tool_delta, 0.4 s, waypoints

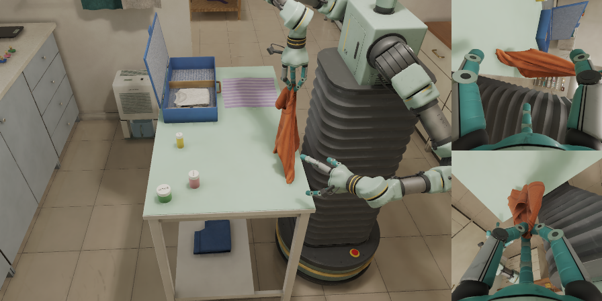R 229 670 1101, 3 100 -4, 88 0 47, 0, tips 0 -4 147, 3 9 147, -10 4 149. L 304 881 894, -58 34 74, -58 -81 -8, 142, tips 0 83 146, 71 -41 147, -71 -41 146. Base. Camera 1855, 0 66 75, 100 1 0

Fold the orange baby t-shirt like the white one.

R443468472500500500549t500531476i467474463m541479460 L500500500t500500500i499500500m500500500 B500500500
